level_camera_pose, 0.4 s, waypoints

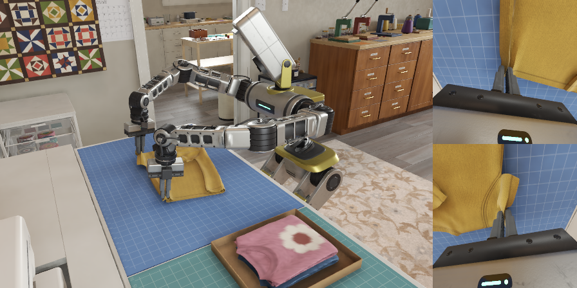R -328 577 1223, -11 99 -2, -79 -10 -60, 5. L -190 605 935, -11 99 -3, 96 11 25, 5. Base. Camera 1395, -1 42 91, 100 3 0
R418644556489599498421490440005 L453651484489599497596511525005 B500500500

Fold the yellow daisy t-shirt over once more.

R424638557482598498415484449007 L455649484482598496595519524007
